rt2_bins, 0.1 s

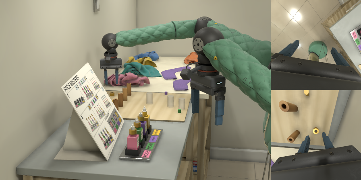R 902 -437 83, -1 0 -100, 95 30 0, 42. L 394 518 236, 0 0 -100, 57 -82 0, 110. Camera 371 1767 642, 18 -95 -26, -98 -18 -1

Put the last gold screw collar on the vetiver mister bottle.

0 128 128 117 128 128 128 158 128 128 128 128 128 128 0
